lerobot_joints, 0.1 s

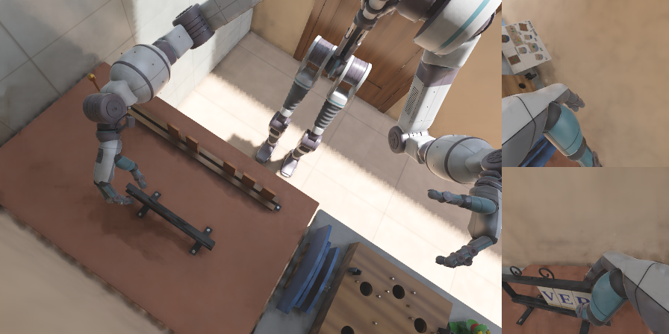R joints 45 39 -17 76 74 -55 14, 828 -343 131, 7 65 -75, 100 -7 3, 35, tips 21 29 153, 30 85 155, 5 85 154. L joints 19 20 33 134 58 -71 77, 582 365 433, 58 -81 -7, -79 -59 16, 119, tips 21 13 152, 30 -130 154, 6 -130 154. Torso joints 539. Base. Camera 911 -35 977, -38 -5 -92, -48 86 15
{"right_j1.pos": 45.1, "right_j2.pos": 38.9, "right_j3.pos": -16.9, "right_j4.pos": 76.4, "right_j5.pos": 74.1, "right_j6.pos": -54.9, "right_j7.pos": 14.4, "right_grip.pos": 30, "right_thumb_x.pos": 21.1, "right_thumb_y.pos": 29.5, "right_thumb_z.pos": 152.8, "right_index_x.pos": 29.5, "right_index_y.pos": 85.4, "right_index_z.pos": 154.6, "right_middle_x.pos": 5.4, "right_middle_y.pos": 85.0, "right_middle_z.pos": 154.5, "left_j1.pos": 19.3, "left_j2.pos": 19.8, "left_j3.pos": 33.2, "left_j4.pos": 133.6, "left_j5.pos": 58.5, "left_j6.pos": -70.8, "left_j7.pos": 77.4, "left_grip.pos": 100, "left_thumb_x.pos": 21.4, "left_thumb_y.pos": 13.5, "left_thumb_z.pos": 151.9, "left_index_x.pos": 29.9, "left_index_y.pos": -129.6, "left_index_z.pos": 153.6, "left_middle_x.pos": 5.8, "left_middle_y.pos": -130.1, "left_middle_z.pos": 154.5, "t1.pos": 539.2, "forward.pos": 0.0, "left.pos": 0.0, "turn_left.pos": 0.0}

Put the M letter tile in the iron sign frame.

{"right_j1.pos": 45.2, "right_j2.pos": 39.2, "right_j3.pos": -16.7, "right_j4.pos": 76.4, "right_j5.pos": 74.6, "right_j6.pos": -55.3, "right_j7.pos": 14.2, "right_grip.pos": 30, "right_thumb_x.pos": 21.1, "right_thumb_y.pos": 30.4, "right_thumb_z.pos": 152.8, "right_index_x.pos": 29.5, "right_index_y.pos": 85.7, "right_index_z.pos": 154.6, "right_middle_x.pos": 5.4, "right_middle_y.pos": 85.3, "right_middle_z.pos": 154.6, "left_j1.pos": 19.2, "left_j2.pos": 19.8, "left_j3.pos": 33.1, "left_j4.pos": 133.6, "left_j5.pos": 58.5, "left_j6.pos": -70.8, "left_j7.pos": 77.4, "left_grip.pos": 100, "left_thumb_x.pos": 21.3, "left_thumb_y.pos": 13.5, "left_thumb_z.pos": 151.9, "left_index_x.pos": 29.9, "left_index_y.pos": -129.6, "left_index_z.pos": 153.6, "left_middle_x.pos": 5.8, "left_middle_y.pos": -130.1, "left_middle_z.pos": 154.5, "t1.pos": 539.2, "forward.pos": 0.0, "left.pos": 0.1, "turn_left.pos": 0.0}
